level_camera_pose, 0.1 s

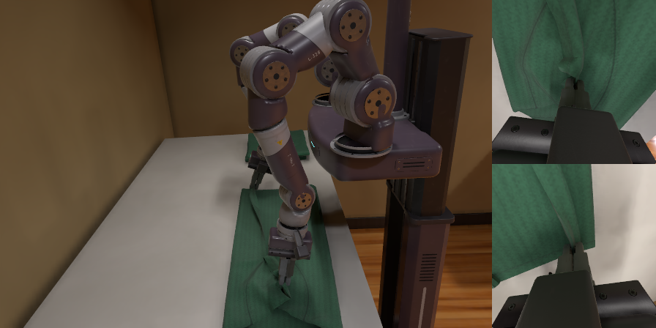R -19 617 1218, -36 93 10, -93 -37 5, 6. L 42 614 709, -16 99 -5, 99 16 -6, 4. Base. Camera 657, -3 40 92, 100 8 0
R495654555464593510407463505006 L511654427484599495599516494004 B500500500

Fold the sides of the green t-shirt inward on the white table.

R495654555464593510407463505007 L511653427484599495599516494001
